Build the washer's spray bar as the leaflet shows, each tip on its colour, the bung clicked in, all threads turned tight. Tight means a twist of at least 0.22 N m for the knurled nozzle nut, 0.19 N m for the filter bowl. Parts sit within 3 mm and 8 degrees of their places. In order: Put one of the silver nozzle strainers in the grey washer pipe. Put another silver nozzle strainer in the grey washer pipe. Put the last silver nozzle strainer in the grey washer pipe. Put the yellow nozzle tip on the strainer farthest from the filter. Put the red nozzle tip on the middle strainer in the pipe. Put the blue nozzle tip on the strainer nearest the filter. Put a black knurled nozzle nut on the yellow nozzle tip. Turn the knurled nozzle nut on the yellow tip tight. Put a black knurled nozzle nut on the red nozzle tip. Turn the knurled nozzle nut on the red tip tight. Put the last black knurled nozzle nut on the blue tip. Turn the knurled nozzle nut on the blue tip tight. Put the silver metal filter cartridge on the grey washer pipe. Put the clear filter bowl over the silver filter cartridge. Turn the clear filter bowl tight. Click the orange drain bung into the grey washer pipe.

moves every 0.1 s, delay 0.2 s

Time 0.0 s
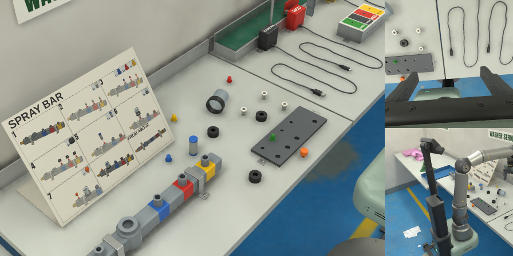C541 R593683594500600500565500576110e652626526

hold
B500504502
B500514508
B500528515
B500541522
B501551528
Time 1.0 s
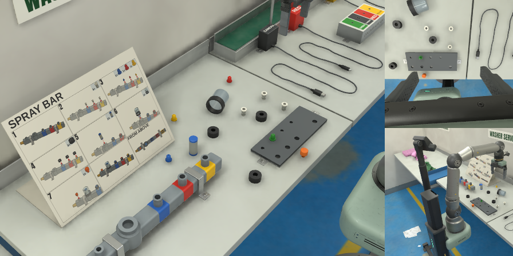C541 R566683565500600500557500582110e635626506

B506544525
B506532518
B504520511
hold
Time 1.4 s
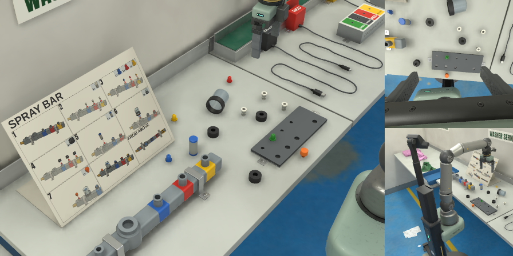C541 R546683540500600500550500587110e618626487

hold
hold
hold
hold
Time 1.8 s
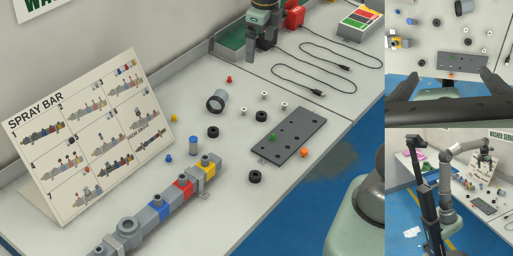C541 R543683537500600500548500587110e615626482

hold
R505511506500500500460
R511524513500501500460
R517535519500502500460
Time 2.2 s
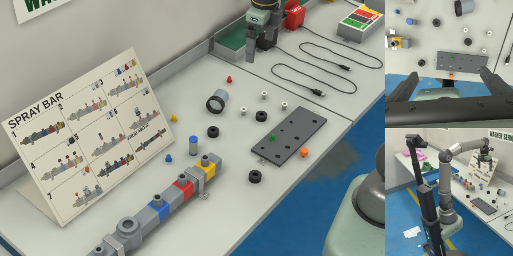C541 R543683538500600500548500587110e615626483

R521542522500504500468
R523545525500505500500
R523546525500505500500
R522546525500505500500
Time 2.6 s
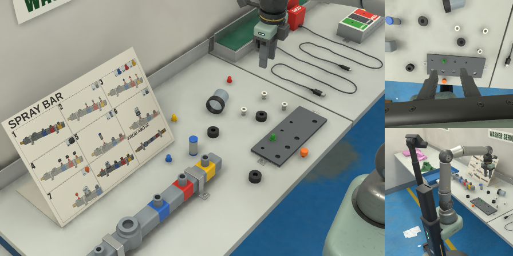C541 R551700546500600500552500585039e615627484

R522545525501505500500
R522545525501505500500
R522545524500505500500
R521547523500505500500
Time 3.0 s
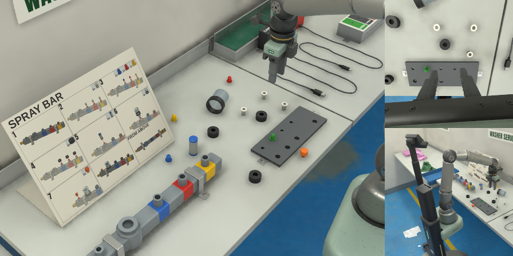C541 R561721558500600500559500581039e611628489

R520546522501505500500
R514537515
R507526507500501500500
R502513502
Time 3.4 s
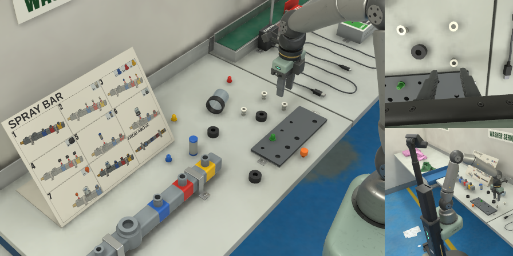C541 R570741568500600500565500576039e604631499

R500504500
hold
hold
hold
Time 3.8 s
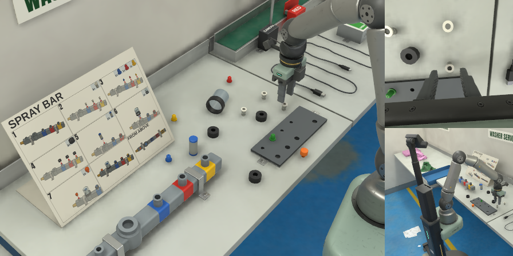C541 R571746568500600500565500576039e602633503

hold
R501508501
R501516501
R500518501
R500515500
R500509500
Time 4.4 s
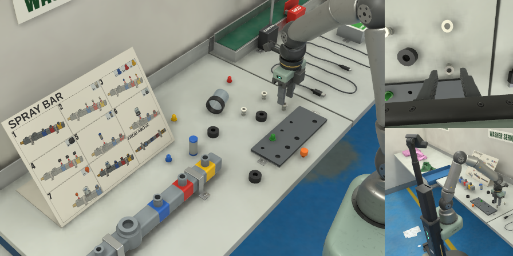C541 R571749569500600500565500576039e601634505

hold
hold
hold
R500500500500500500476
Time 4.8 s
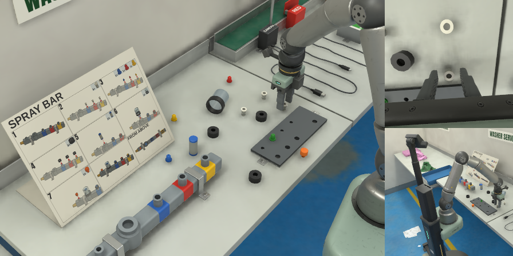C541 R571754569500600500565500576039e599635507

hold
hold
hold
R499493498
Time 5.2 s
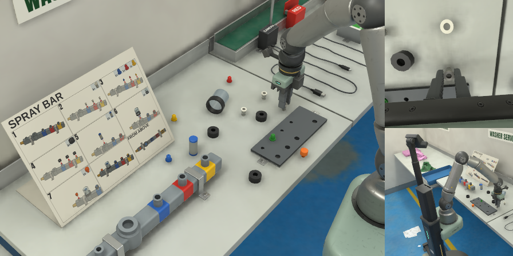C541 R571754569500600500565500576018e599635507

R497480495
R488472485
R475472471
R466476460
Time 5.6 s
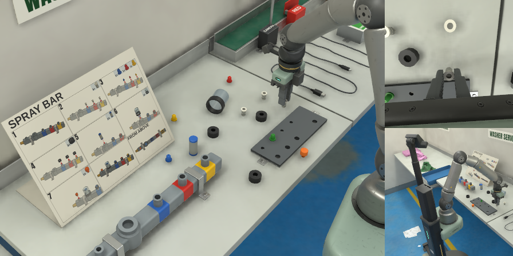C541 R570748567500600500565500576018e601634505

R463481456
R462485455
R461487455
R461487455
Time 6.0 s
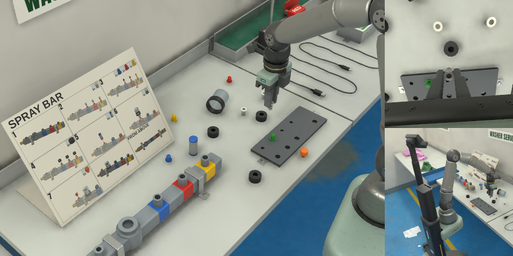C541 R557739552500600500565500576018e604630493

R462487455
R462487455
R462487454
R461487455
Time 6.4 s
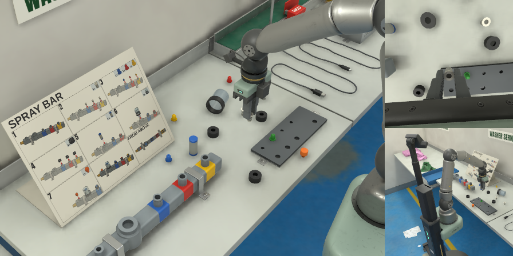C541 R538732529500600500565500576018e604629487

R461487455
R462488455
R462490454
R467497462
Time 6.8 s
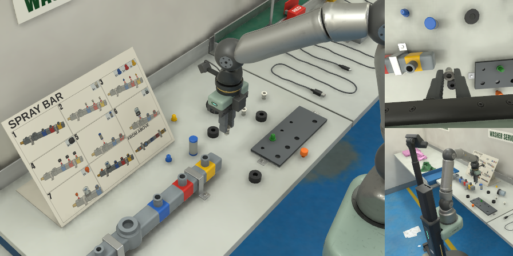C541 R520726508500600500565500576018e599630483

R478506475
R489509488
R497505496
hold
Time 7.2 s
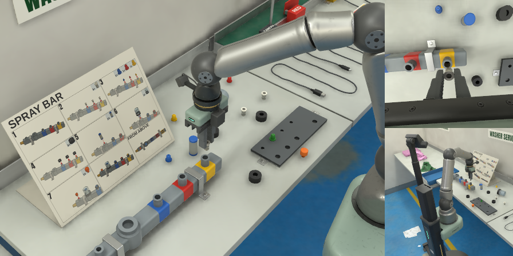C541 R508726494500600500565500576018e591632481

R500500500
R500500500
R500502500
R501505501
R501510502
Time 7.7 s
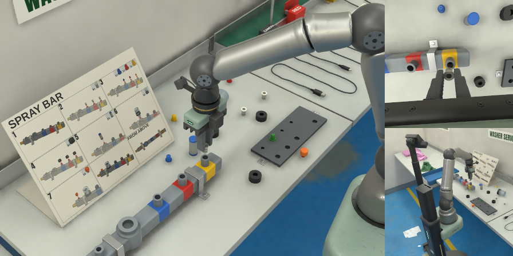C541 R508727493500600500565500576018e590633481

R501513501
R500515500
R500515500
R500513500
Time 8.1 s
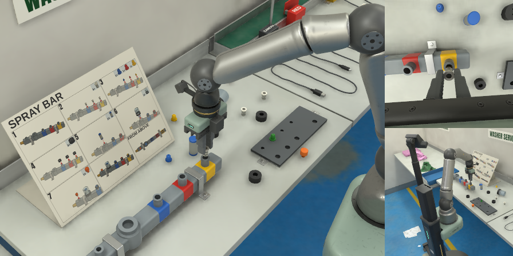C541 R508731494500600500565500576018e589633481

R500509500
R500506500
hold
hold
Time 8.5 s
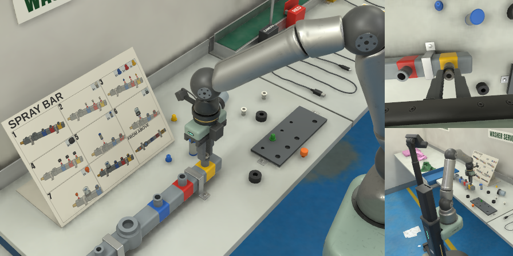C541 R508737494500600500565500576018e586634482

R500500500500500500521
hold
hold
hold
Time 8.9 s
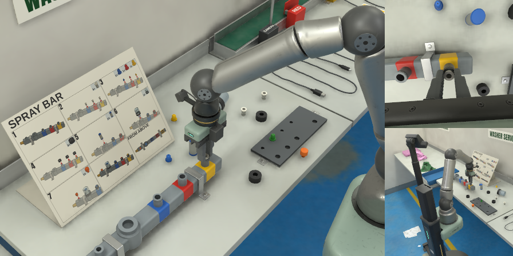C541 R508737494500600500565500576023e586634482

hold
hold
R503490507
R508482517
R516488534
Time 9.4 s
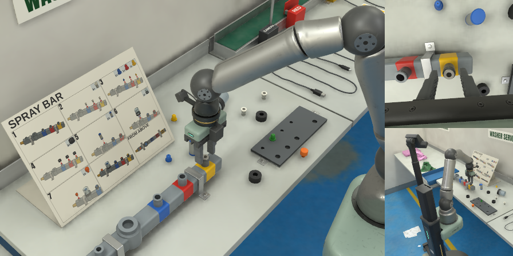C541 R508737494500600500565500576039e586634482

R521499548
R524506554
R525508555
R525510555
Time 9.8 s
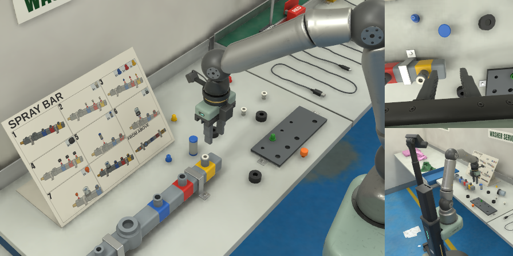C541 R516733511500600500565500576039e591632485

R526511555
R525510554
R525510554
R525513554
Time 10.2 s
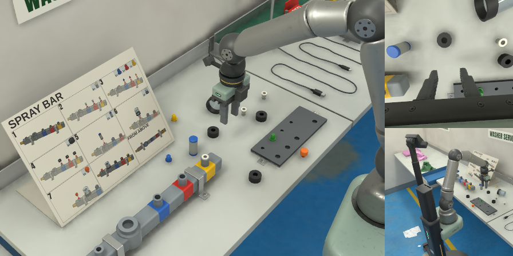C541 R527738536500600500565500576039e593633492

R523515551
R516517536
R509517520
R504510508
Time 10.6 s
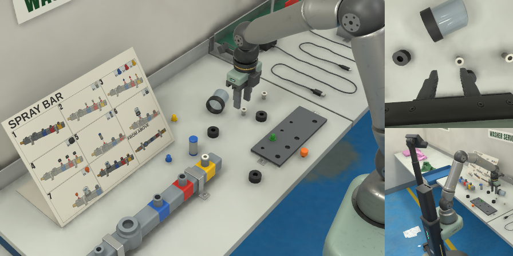C541 R538744559500600499565500576039e591636502

R501503503
R500500500
hold
R500501499
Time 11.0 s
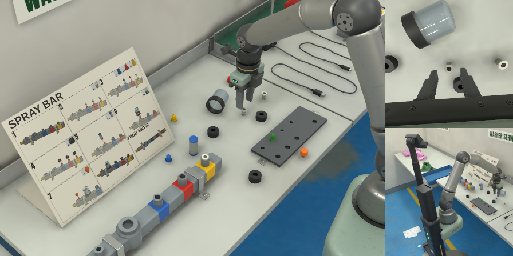C541 R539747562500600500565500576039e589638506

R500506500
R500512500
R500514500
R500512500
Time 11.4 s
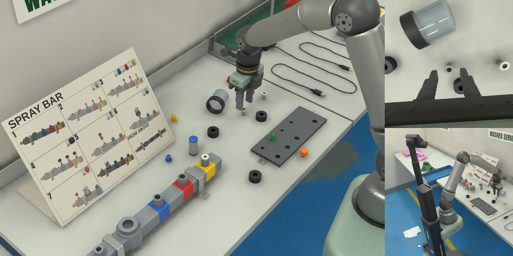C541 R539749562500600500565500576039e589639506

R500507500
hold
R500500500
hold
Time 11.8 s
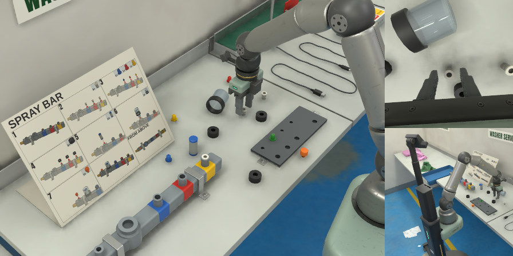C541 R539754562500600500565500576039e587640508

R501500500500500500476
hold
R500500500
hold
R500498500
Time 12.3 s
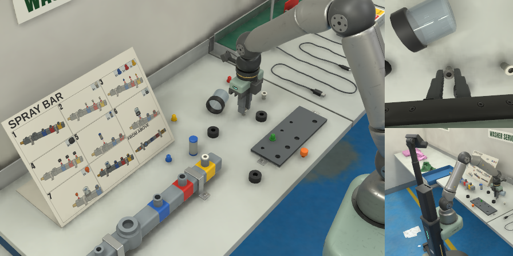C541 R539754562500600500565500576018e587640508

R499485499
R497471496
R491464482
R482463467
R476471455
